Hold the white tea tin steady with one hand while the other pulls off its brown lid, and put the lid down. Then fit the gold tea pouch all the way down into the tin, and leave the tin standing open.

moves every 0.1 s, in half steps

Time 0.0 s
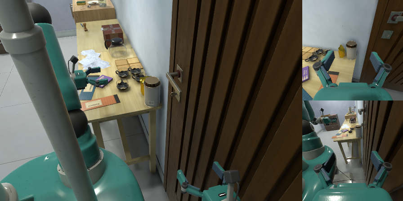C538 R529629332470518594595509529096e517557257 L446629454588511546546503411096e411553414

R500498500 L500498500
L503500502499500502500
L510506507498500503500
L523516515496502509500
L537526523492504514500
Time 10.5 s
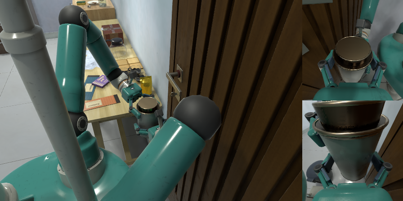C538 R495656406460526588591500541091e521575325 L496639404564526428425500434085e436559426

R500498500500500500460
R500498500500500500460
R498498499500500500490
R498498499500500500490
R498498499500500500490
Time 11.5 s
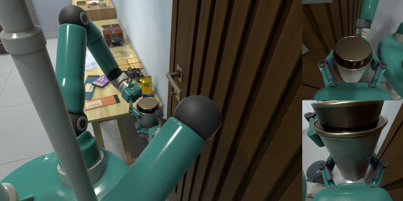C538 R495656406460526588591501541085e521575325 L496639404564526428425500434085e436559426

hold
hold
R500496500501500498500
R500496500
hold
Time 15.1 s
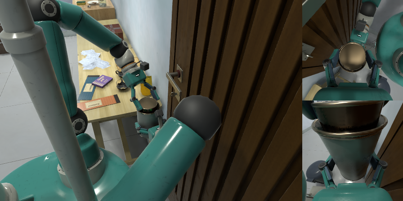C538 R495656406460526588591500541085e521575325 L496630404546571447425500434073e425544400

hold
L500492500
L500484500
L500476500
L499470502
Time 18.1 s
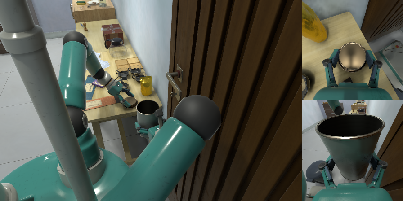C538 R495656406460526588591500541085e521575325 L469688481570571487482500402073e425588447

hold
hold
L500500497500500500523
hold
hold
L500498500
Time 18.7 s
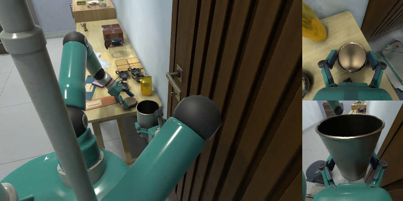C538 R495656406460526588591500541085e521575325 L470689481569571487482500402091e425588447

hold
hold
L498492499
L498482499
L500464500
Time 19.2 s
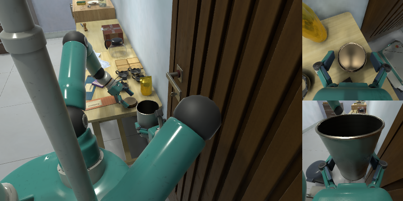C538 R495656406460526588591500541085e521575325 L469687481569571487482500402096e425587447

L500444500
L500428500
L502420501
L512418511500496503500
L525424527501488506500
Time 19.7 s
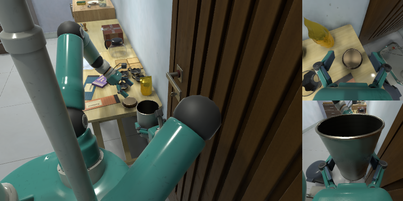C538 R495656406460526588591500541085e521575325 L471669482569572488483500401096e425574440

L542440544501480508500
L555464560500474513500
L562486567501470516500
L564498568501470516500
L557500561499472514500
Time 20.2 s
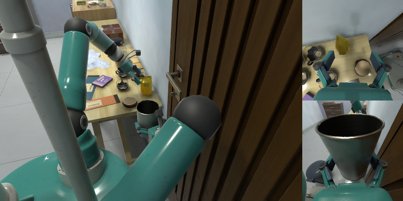C538 R495656406460526588591500541085e521575325 L485661498560580504507500400096e434573439

L547500551499476512500
L532500537501482508500
L520500523501488506500
L510498510
L502498504500498500500
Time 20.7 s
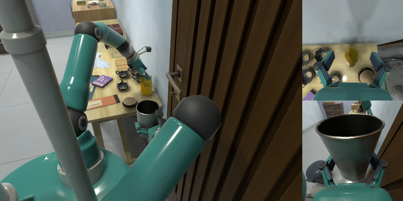C538 R495656406460526588591500541085e521575325 L494661506553584511521500402096e440577441

hold
hold
hold
L498508499500500500488
L500520500
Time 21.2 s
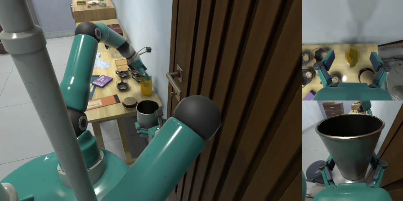C538 R495656406460526588591500541085e521575325 L494662507553584511521500402092e441577442

L499532502
L499538502
L499534502
L500524500
L498512499
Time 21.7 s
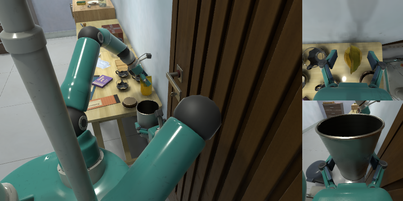C538 R495656406460526588591500541085e521575325 L494671507553584511521500402084e441582444

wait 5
L500496500
hold
L501496498
hold
L500496500
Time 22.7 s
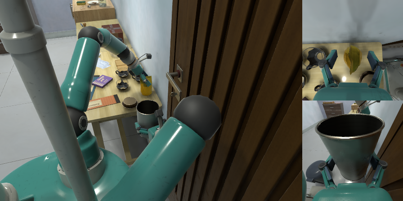C538 R495656406460526588591500541085e521575325 L494671507553584511521500402084e441582444

L499498502500500500460
L500498500500500500460
L498498499500500500460
L498496499500500500460
L500496500500500500460
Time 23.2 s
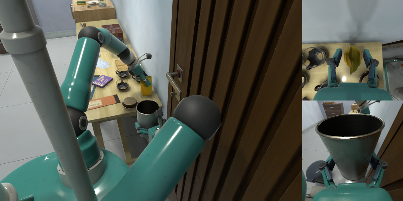C538 R495656406460526588591500541085e521575325 L494671507553584511521500402054e441582444

L500498500500500500460
L498498499500500500473
hold
hold
L500498500
hold
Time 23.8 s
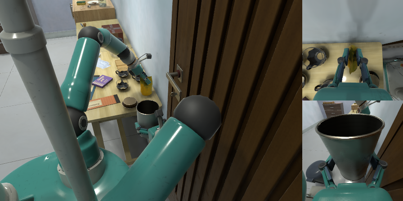C538 R495656406460526588591500541085e521575325 L494671507553584511521500402021e441582444

hold
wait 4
L500494500500500500492
L500490500
L498482499
L498470499
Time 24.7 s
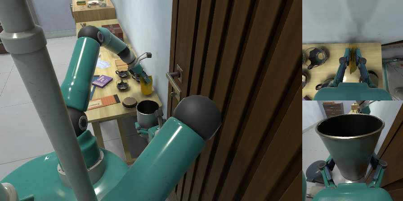C538 R495656406460526588591500541085e521575325 L494669507553584511521500402014e441581444

L498446496
L500424490500502500500
L500406480500506500500
L501396473500508500500
L499392464500508500500
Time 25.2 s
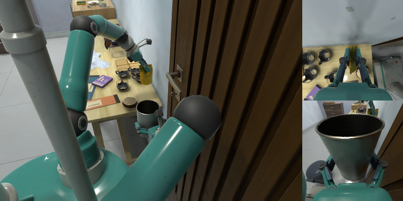C538 R495656406460526588591500541085e521575325 L494643501554584509517500401014e438567434

L501396456500512500500
L502404444500516500500
L502412431498518499500
L503424417498522499500
L502434408500526500500
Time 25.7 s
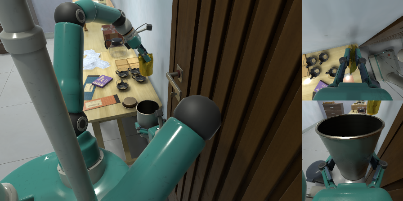C538 R495656406460526588591500541085e521575325 L495623484555584501501500400014e435556422

L502444401500526500500
L502452398497528500500
L503456397497528500500
L503456397500528500500
L504458395500528500500
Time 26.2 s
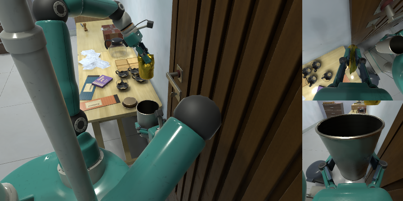C538 R495656406460526588591500541085e521575325 L496611456553584488476501403014e428546406

L503458394498530499500
L502464398497528500500
L502472401497528500500
L502480401498528499500
L504486402498526499500
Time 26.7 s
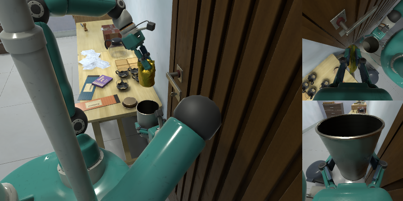C538 R495656406460526588591500541085e521575325 L496603429548584474452500412014e419543394

L504492405500526500500
L502498408500526500500
L503500414497524500500
L502500421497522500500
L502500441498516499500
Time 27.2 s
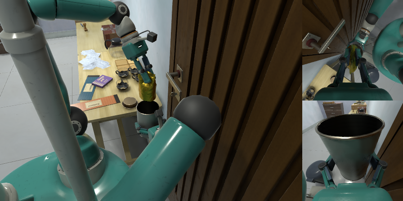C538 R495656406460526588591500541085e521575325 L497603406541584465434500425014e412543391

L502500464498510499500
L502498484
L501498496
hold
hold
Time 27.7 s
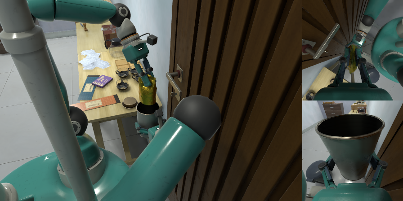C538 R495656406460526588591500541085e521575325 L497604403540584463432500426014e411544391

hold
hold
hold
hold
hold
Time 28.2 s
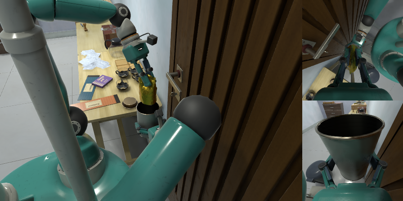C538 R495656406460526588591500541085e521575325 L497604403540584463432500426014e411543391

hold
hold
hold
hold
hold
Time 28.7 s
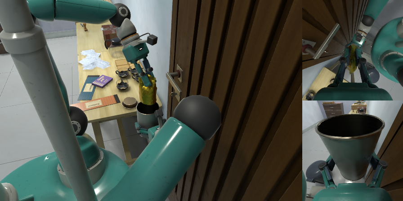C538 R495656406460526588591500541085e521575325 L497604403540584463432500426014e411543391

L500508500
L501522498
L502538497
L501550498
L500558500
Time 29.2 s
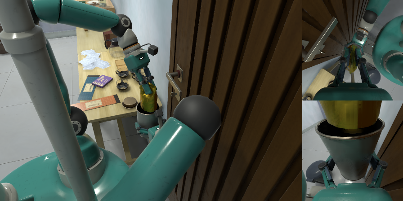C538 R495656406460526588591500541085e521575325 L498614403540584463432500426014e413543392

L500564500502500501500
L497570500503500502500
L497574500503500502500
L497572500503500502500
L497566500503500502500
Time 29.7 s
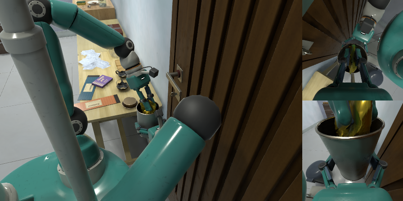C538 R495656406460526588591500541085e521575325 L498634403538585464432500427014e421543397

L498554499
L498542499
L497532500
L497522500
L498512499
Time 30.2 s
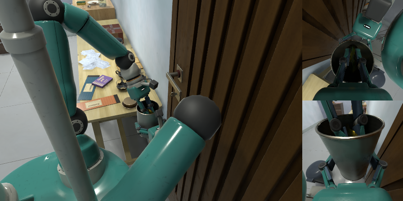C538 R495656406460526588591500541085e521575325 L497644403538586465432500427014e427544402

hold
hold
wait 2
L500498500500500500510
hold
hold
